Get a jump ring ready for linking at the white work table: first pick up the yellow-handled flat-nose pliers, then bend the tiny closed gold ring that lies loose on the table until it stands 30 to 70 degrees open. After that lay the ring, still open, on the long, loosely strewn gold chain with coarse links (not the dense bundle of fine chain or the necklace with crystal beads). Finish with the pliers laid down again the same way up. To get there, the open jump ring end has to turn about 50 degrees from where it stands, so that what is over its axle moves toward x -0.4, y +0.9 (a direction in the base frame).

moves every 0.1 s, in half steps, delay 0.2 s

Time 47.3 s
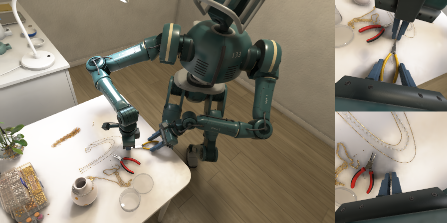C548 R481695368500600501479499598006e439640431 L502695374431571484478500598045e615657379

R487476448499498502500
R484486436
R485494430499500504500
R484498428
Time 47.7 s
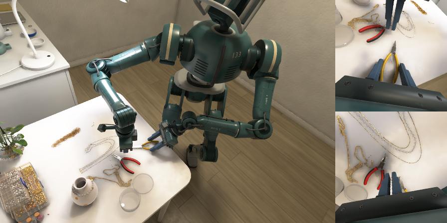C548 R478690358499600500478500597006e442641424 L502695374431571484478500598045e615657379

R484502428499500502500
R485504430499500502500
R486508435497500503500
R488514443497500503500
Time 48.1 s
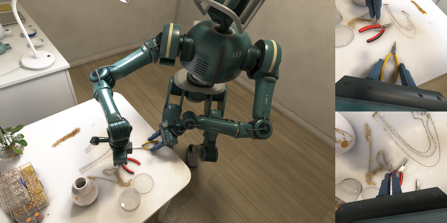C548 R475689342497600500478499598006e449642412 L502695374431571484478500598045e615657379

R490518459
R493520473
hold
R499504496
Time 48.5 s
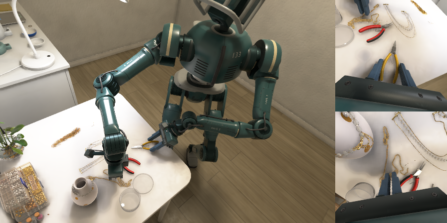C548 R473693333495600499478500598006e453643406 L502695374431571484478500598045e615657379

hold
hold
R503506497
R507512496
R507510496
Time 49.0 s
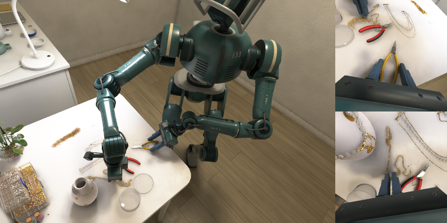C548 R473693332495600499478500598006e454643406 L502695374431571484478500598045e615657379

hold
R500500500
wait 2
R500504500
R500508500
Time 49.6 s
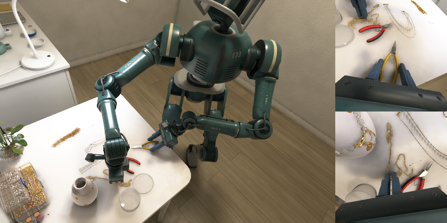C548 R474695332495600499478500598006e454644405 L502695374431571484478500598045e615657379

R500510500
R500508500
R500506500
R500506500
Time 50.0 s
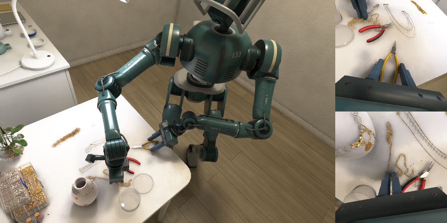C548 R474696332495600499478500598006e455644405 L502695374431571484478500598045e615657379

R500500500
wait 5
R498498500
R498498500500500502507
R500498500
R502498500
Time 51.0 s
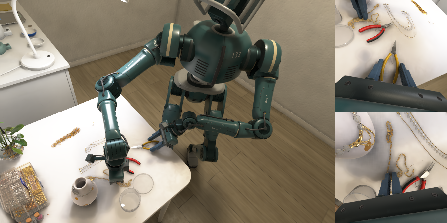C548 R474696332495600499478500598006e455644405 L502695374431571484478500598045e615657379

hold
hold
hold
R500492500
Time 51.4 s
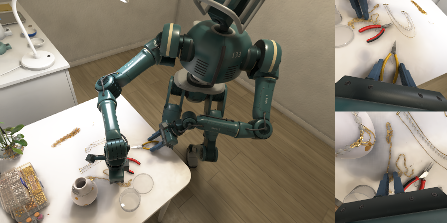C548 R474696332494600499478500598013e455644405 L502695374431571484478500598045e615657379

R500484500
R500474500
R500470500
R500474500
R500480500
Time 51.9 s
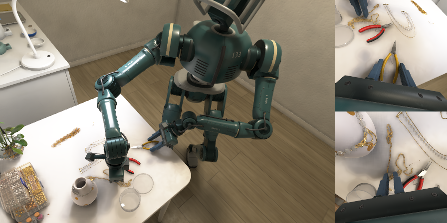C548 R474692332494600499478500598013e454642405 L502695374431571484478500598045e615657379

R500488500
hold
hold
hold
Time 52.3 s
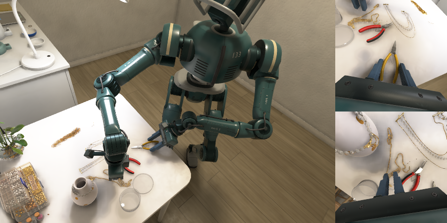C548 R474688332494600499478500598013e454641405 L502695374431571484478500598045e615657379

R500490500 L500500500500500500525
R502476501
R503466505
R502464510
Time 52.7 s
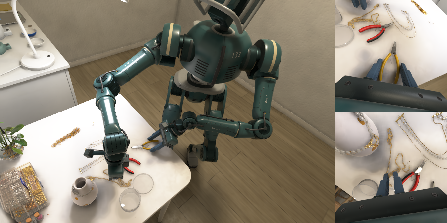C548 R474686332494600499478500598013e454640404 L502695374431571484478500598058e615657379

R503464514
R504464516
R506468517
R506470517 L500496500
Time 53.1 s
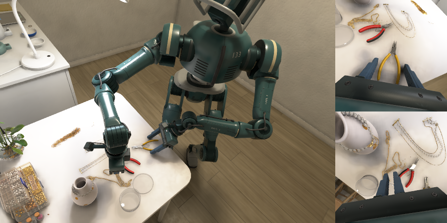C548 R475679335494600499478500598013e452638405 L502695374431571484478500598070e615657379

R507474519e485478508 L504470501
R504476517 L511442502
R503486512 L522432505
L529436507
